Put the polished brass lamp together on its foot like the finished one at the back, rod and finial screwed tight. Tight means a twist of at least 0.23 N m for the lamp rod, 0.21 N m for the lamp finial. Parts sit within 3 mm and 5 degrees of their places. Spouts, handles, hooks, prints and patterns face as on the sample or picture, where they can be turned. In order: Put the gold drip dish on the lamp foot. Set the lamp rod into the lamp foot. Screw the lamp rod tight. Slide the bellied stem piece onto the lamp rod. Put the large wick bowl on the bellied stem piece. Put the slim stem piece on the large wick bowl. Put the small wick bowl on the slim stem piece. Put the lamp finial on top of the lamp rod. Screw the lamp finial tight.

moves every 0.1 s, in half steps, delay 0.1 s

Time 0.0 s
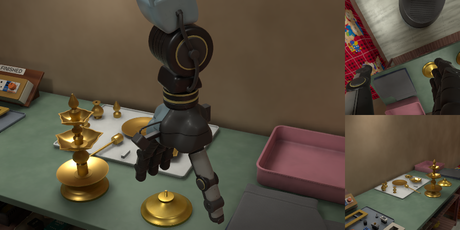C527 R503624418500600500436500577152t500408676i530590678m500590678r470590678e462448402

hold
B505500500
B518500500
B534500500
B545500500
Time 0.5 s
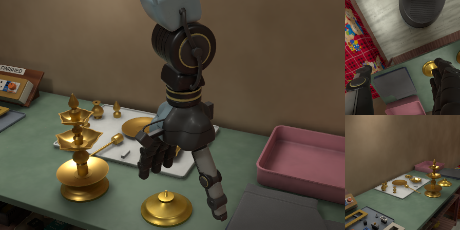C527 R506623420500600500436500577152t500408676i530590678m500590678r470590678e464448403

B546500500
B536500500
B519500500
hold
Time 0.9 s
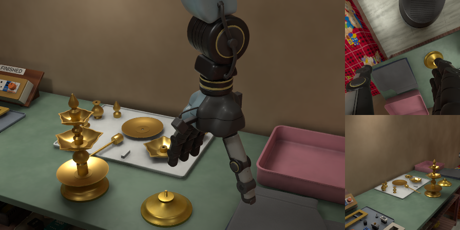C527 R520624432500600499436500577152t500408676i530590678m500590678r470590678e477448414

hold
hold
hold
hold
